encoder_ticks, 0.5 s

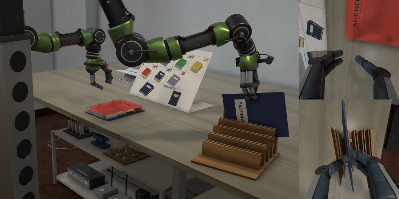R joints 62 18 91 22 -79 123, 353 -707 209, -12 -20 -97, -99 14 9, 0, tips 0 -7 143, 12 6 146, -12 6 146. L joints -21 13 80 0 -103 3, 568 39 104, 48 -16 -86, -82 27 -50, 29, tips 0 24 145, 12 -23 147, -12 -23 147. Torso joints 713. Base. Camera -968 -1007 565, 85 44 -28, 47 -88 2
2754,2249,3085,2294,1150,3444,0,0,-7,143,12,6,146,-12,6,146,1813,2200,2963,2053,872,2079,29,0,24,145,12,-23,147,-12,-23,147,713,0,0,2048

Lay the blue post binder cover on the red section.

2734,2182,3115,2279,1216,3436,0,0,19,127,12,-18,132,-12,-18,132,1813,2200,2963,2053,872,2079,30,0,24,145,12,-22,146,-12,-22,146,713,0,0,2048
